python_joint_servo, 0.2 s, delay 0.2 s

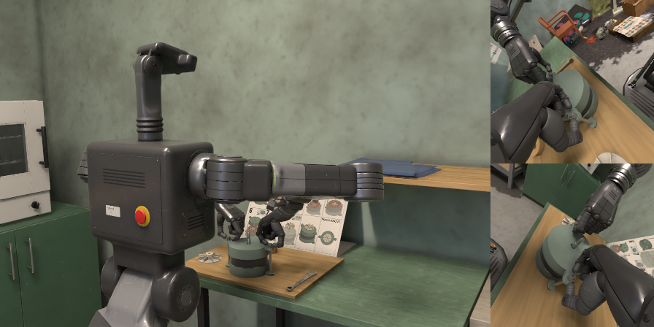R joints 85 46 -102 108 94 -41 -22, 413 -88 105, 0 0 -100, 21 98 0, 11, tips 17 28 106, 18 66 108, 7 43 74, -10 41 66, -21 39 60. L joints 64 39 -73 101 95 -65 -44, 403 67 104, 0 0 -100, 13 99 0, 12, tips 17 -28 106, 17 -66 108, 6 -43 74, -10 -40 66, -22 -39 60. Torso joints 322. Base. Camera -832 -853 595, 82 56 -15, 56 -83 -2
right.servo_j([1.491, 0.811, -1.772, 1.892, 1.646, -0.714, -0.386])
right.gripper.move(0.011)
right.move_thumb(0.017, 0.028, 0.106)
right.move_index(0.018, 0.066, 0.108)
right.move_middle(0.007, 0.043, 0.074)
right.move_ring(-0.010, 0.041, 0.066)
right.move_little(-0.021, 0.039, 0.060)
left.servo_j([1.124, 0.688, -1.268, 1.771, 1.653, -1.139, -0.762])
left.gripper.move(0.012)
left.move_thumb(0.017, -0.028, 0.106)
left.move_index(0.017, -0.066, 0.108)
left.move_middle(0.006, -0.043, 0.074)
left.move_ring(-0.010, -0.040, 0.066)
left.move_little(-0.022, -0.039, 0.060)
torso.move(0.322)
base.move(0.000, 0.000, 0.000)

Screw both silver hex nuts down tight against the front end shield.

right.servo_j([1.495, 0.815, -1.777, 1.903, 1.614, -0.705, -0.332])
right.gripper.move(0.004)
right.move_thumb(0.017, 0.033, 0.106)
right.move_index(0.019, 0.060, 0.108)
right.move_ring(-0.010, 0.041, 0.065)
right.move_little(-0.022, 0.039, 0.060)
left.servo_j([1.126, 0.684, -1.269, 1.769, 1.654, -1.145, -0.780])
left.gripper.move(0.004)
left.move_thumb(0.017, -0.033, 0.106)
left.move_index(0.018, -0.060, 0.108)
left.move_middle(0.006, -0.043, 0.073)
